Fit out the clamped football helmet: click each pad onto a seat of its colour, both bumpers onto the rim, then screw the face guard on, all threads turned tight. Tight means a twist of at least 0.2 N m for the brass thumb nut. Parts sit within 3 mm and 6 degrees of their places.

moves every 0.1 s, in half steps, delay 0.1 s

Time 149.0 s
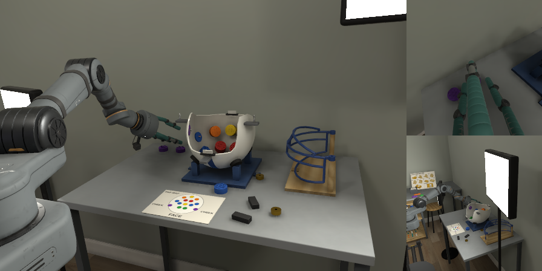C517 R464592556559551562580455461061e416516464

R501506504502500500500
hold
R500498500
R502502500
R507514507
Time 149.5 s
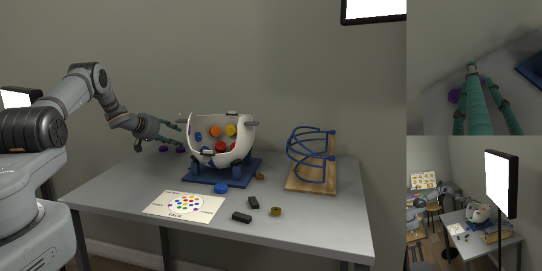C517 R464594557559550563580456459061e417519465

R512526514
R514530514
R512528512
R508522511
R505516509
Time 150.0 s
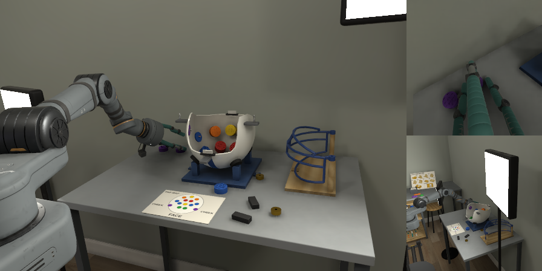C517 R467601560559550563580456459061e419527467

R503508505
R502504502500500500482
R500502502
R500502502
hold
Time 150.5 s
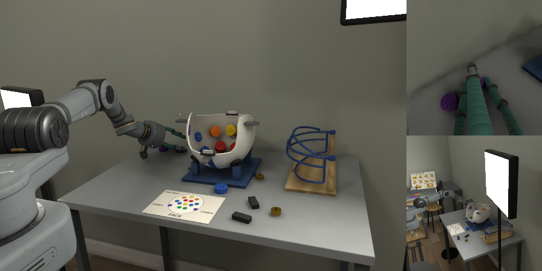C517 R468603561559550563580456459051e419530467

hold
hold
R500502500500500500494
hold
hold
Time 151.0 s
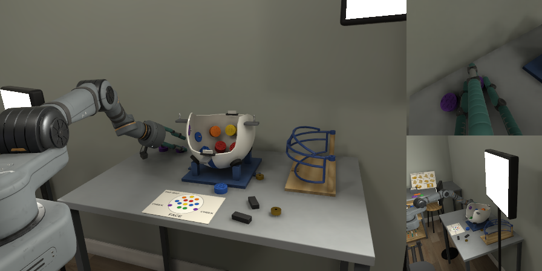C517 R468603561559550563580456459047e419531467

R497484493498500500500
R494468487496498499500
R495452481489496494500
R502444476479494489500
R513434468472492486500
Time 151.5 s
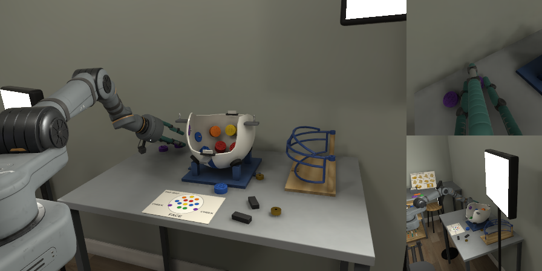C517 R467595558559552562580452464047e419523466

R522428461470490485500
R531426458470490485500
R535432459470490485500
R530446466476492488500
R522460475481494491500
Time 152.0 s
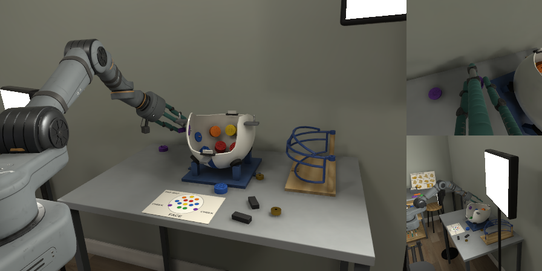C517 R473578549560559553575436486047e421504459

R519466479483494493500
R519466481485494494500
R521466479485494494500
R521468479485494494500
R521470481485494494500
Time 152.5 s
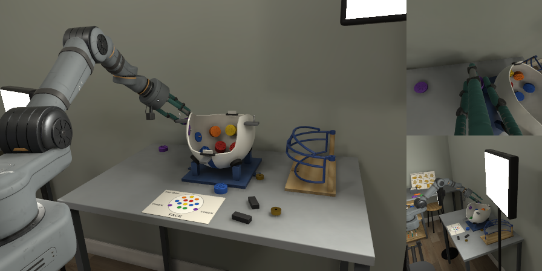C517 R479567542561564547571430503047e424497454

R523466479483492493500
R531458472477490490500
R542448464473488490500
R545450458471486489500
R545456456469486489500
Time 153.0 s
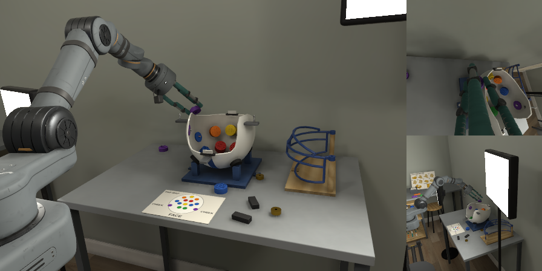C517 R487555534562568539564427524047e428491450

R545466456467484489500
R544478454467484489500
R544494448469484489500
R541506444469484491500
R539520441469484491500
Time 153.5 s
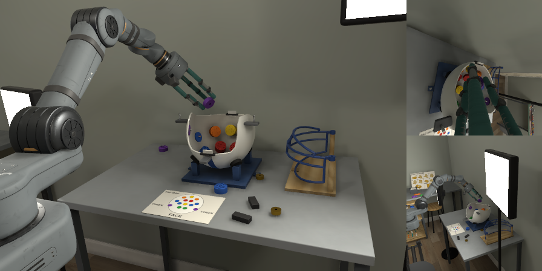C517 R498549522563572529553433552047e435487444

R535530441469486491500
R536538439469486491500
R534542438469484491500
R532546440469484491500
R531546442469484493500
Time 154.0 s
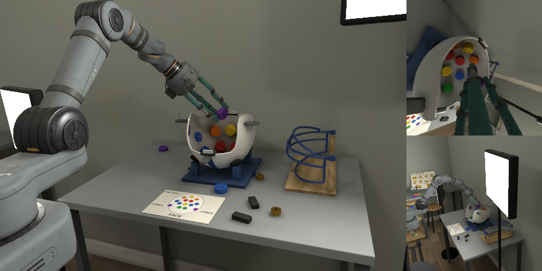C517 R509558504566573517536450579047e440484440

R531546446469484493500
R530544450469486493500
R529536458473490494500
R523528469477490494500
R517516480483492495500
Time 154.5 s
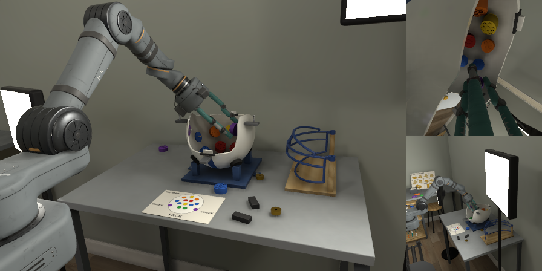C517 R517570490569573505522473594047e445486440

R512508490488496496500
hold
R502502498498500500500
hold
hold
R505500495
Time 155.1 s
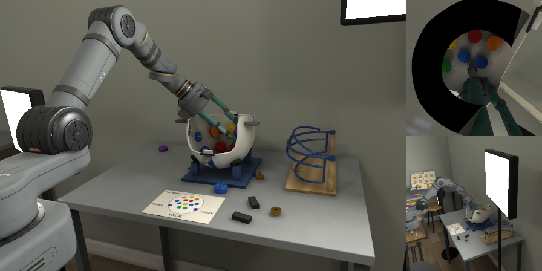C517 R519572488570571502518480596047e446488441

R511500492
R514500490
R511500494
R507498495
R507498495
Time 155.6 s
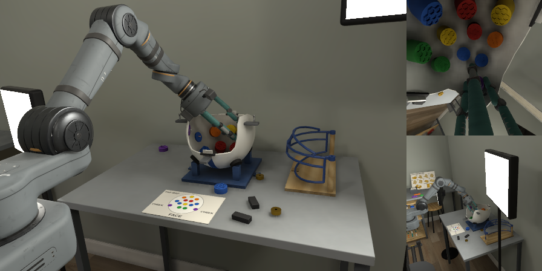C517 R521572486570572502519480596047e448487440

R509500495
R509500495
R505500497
hold
hold
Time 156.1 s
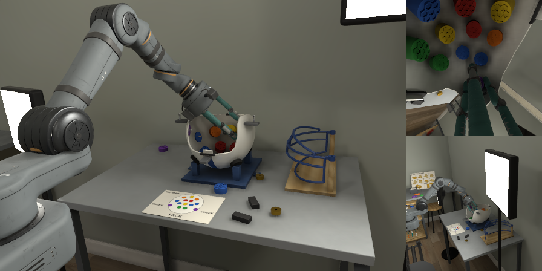C517 R522571485570572502518479596047e448487439

R512502490498504498490
R521502483
R530502474498506498500
R537504467498508500500
R537504467
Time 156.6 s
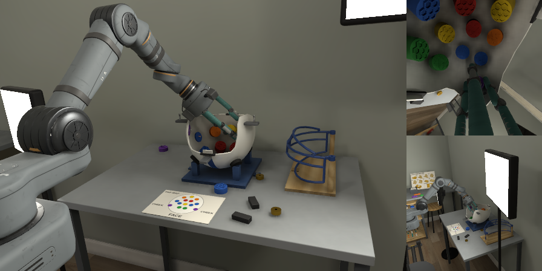C517 R522571485570571502518480596046e449487439

R535504471
R523504481498506500500
R509502491498502500506
R505502497500502500500
R500500500500500500500
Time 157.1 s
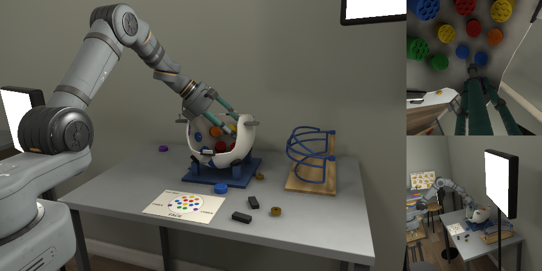C517 R522571485570571502518480596047e449487439

R500500500
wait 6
R497500504
hold
hold
R498500502500500500510
R496500501500500500509
R491496503
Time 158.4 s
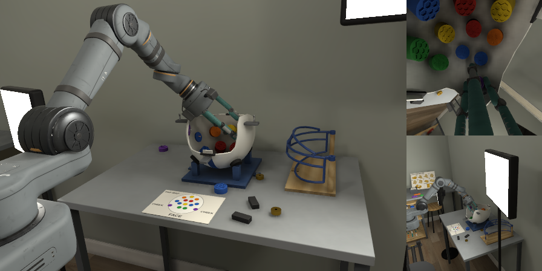C517 R522571485570571501519480596047e448487439

R483492505
R470484510502500500500
R458478512504502503500
R460480508511508506500
R482492499519516511500
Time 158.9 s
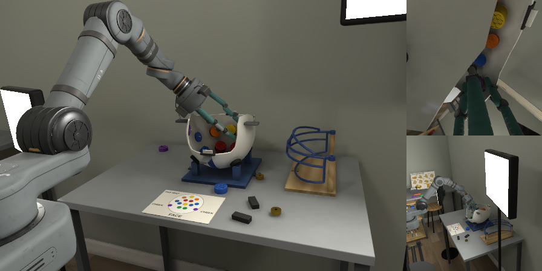C517 R516568487569572503520477595056e445485439

R487496494524518514500
R481492493526518516505
R477492490526520516500
R482496487526522516500
R484500485526520518500
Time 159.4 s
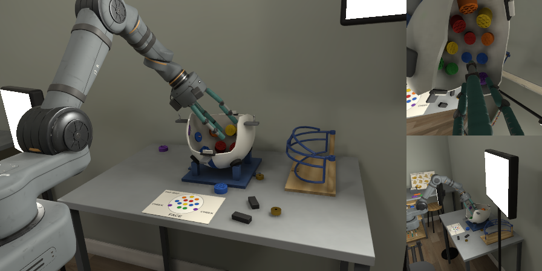C517 R511566486561579509540460582061e444480433

R484498485526520518500
R484498483524520518500
R486500484523522520500
R491500482523522520500
R493500481521522519500
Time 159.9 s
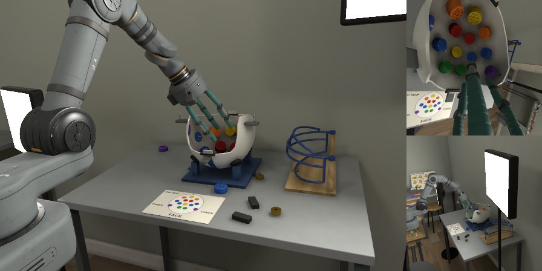C517 R507566481550585517562451561061e444475424

R493500481521522521500
R493502481521522521500
R495504479519522521500
R497504481519522521500
R499504482519522521500
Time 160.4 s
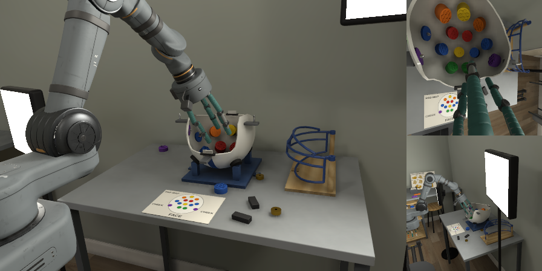C517 R505566476538589526582455535061e447472416

R499504480519522523500
R501504478519522523500
R501506478517522523500
R501506480517522523500
R501508480517524523500
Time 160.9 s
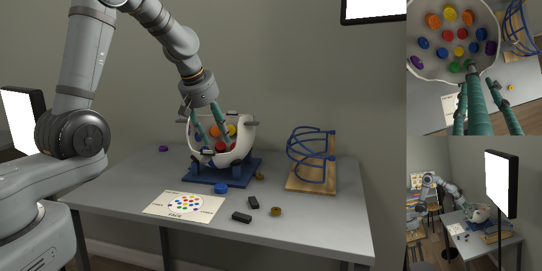C517 R505568470526590535595469509061e453470407

R503508480516524525500
R503510480516522525500
R503512478516522525500
R503512480516524525500
R501512480514524524500
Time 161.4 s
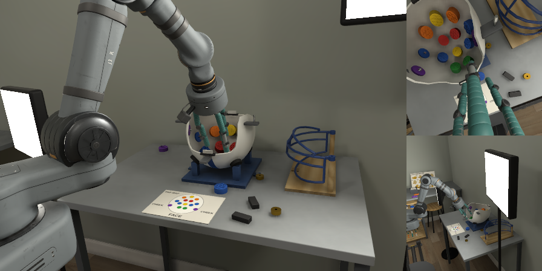C517 R506570465516589543598489485061e460470399

R503514480514522524500
R503516480514522524500
R503516480514524524500
R503518482514524526500
R502518484514522526500
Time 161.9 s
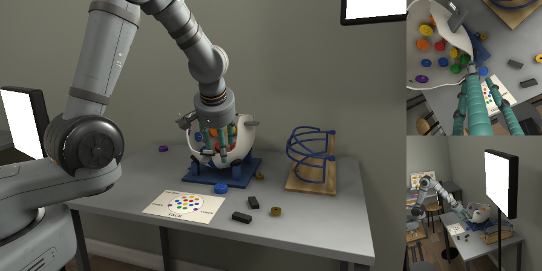C517 R506574459506584554591518462061e468471392

R504520484512522526500
R504520484512522526500
R502522486512522528500
R502524486512522528500
R504524488510522528500
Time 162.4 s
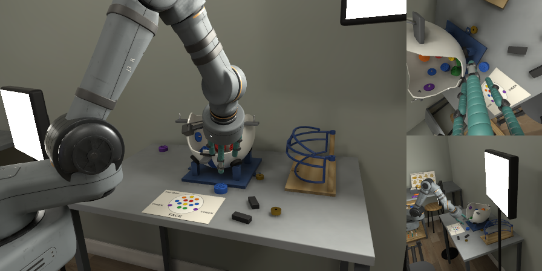C517 R507580455498577563573545448061e478475389

R502524490510522528500
R499526494510520528500
R499528496510520528500
R500528498510520528500
R496528499510520530500
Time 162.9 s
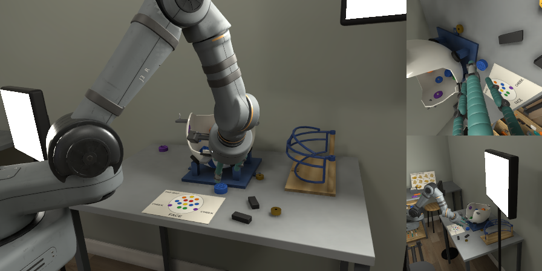C517 R508587453492569572546566441061e489482388

R493528503510522530500
R493528503508522528500
R495524505508518526500
R495518507507516521500
R495514507505512517500
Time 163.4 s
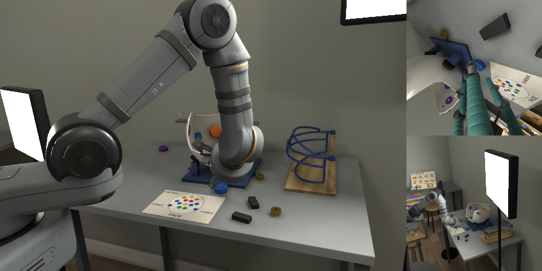C517 R506595454490560579515580442061e500492389

R495508505504508511500
R500504502
hold
R500500500500500500500
hold
R500502502
R498508514
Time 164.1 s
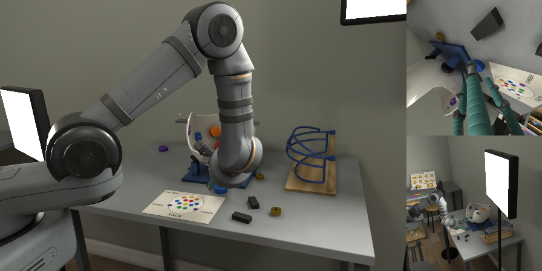C517 R506596455490557581507582443061e502496390

R496516526
R495522530
R496520528
R499514522
R498510516
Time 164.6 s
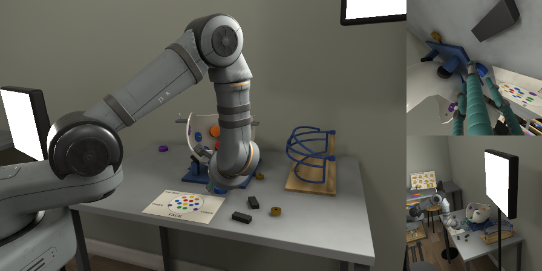C517 R505601462490557581507582443061e503500396

R499506508
R499504504500500500481
hold
R500502502
hold
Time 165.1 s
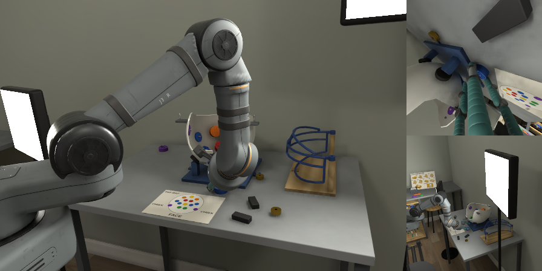C517 R505602464490557581507582443050e503502398

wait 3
R500500500500500500505
hold
R500500498
hold
hold
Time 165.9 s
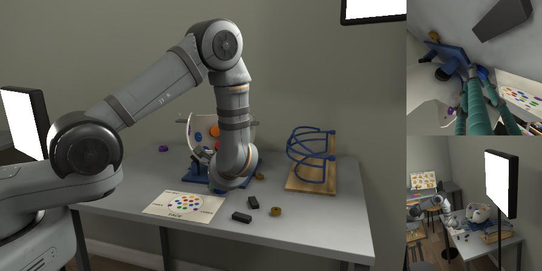C517 R505602464490557581507582443047e503502399

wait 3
R504488490500502502500
R505474479497504504500
R507464471494508511500
R509460471493514521500
R510454473492518525500
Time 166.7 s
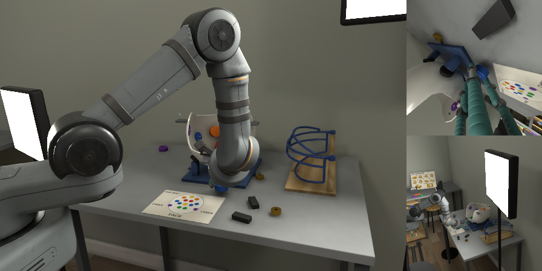C517 R506597460490558581501581441047e501496394

R511446479490520527500
R508444487490522527500
R507446497490522527500
R505448507488522526500
R504450515488524526500
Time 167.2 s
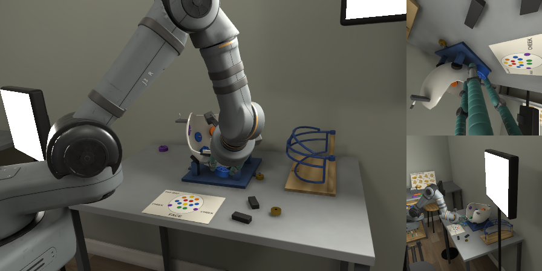C517 R508583455490563577470572437047e491483387

R499454520490524527500
R496456526490524527500
R495462532488526526500
R493468535488526524500
R492476539490526523500
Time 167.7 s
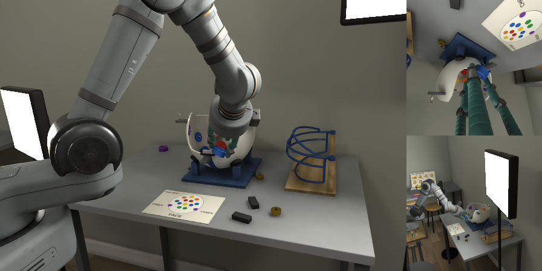C517 R508571461490569572440553440047e480476389

R493484543490526525500
R493492547488526524500
R490496549488528522500
R490500549490528523500
R493506547490528523500
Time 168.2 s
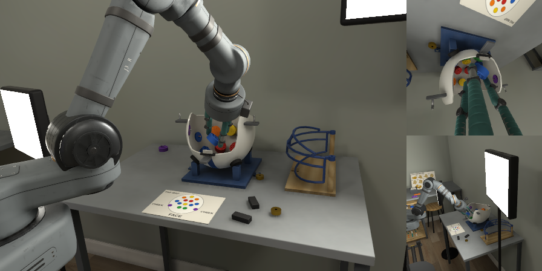C517 R505567473491575566417531453047e474475397

R497510548491528521500
R497512548491528521500
R497514548489528521500
R497514548489530521500
R497516546491530521500
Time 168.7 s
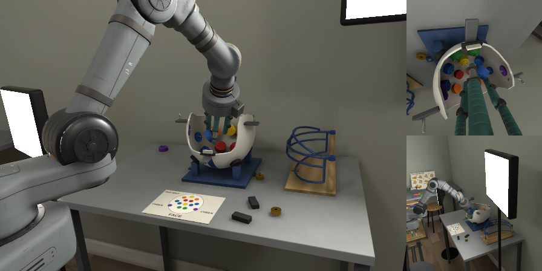C517 R504570486491579561404508475047e474479409

R497516546491530521500
R497516546491530519500
R495516546491530519500
R493516543491530519500
R492516539491530517500
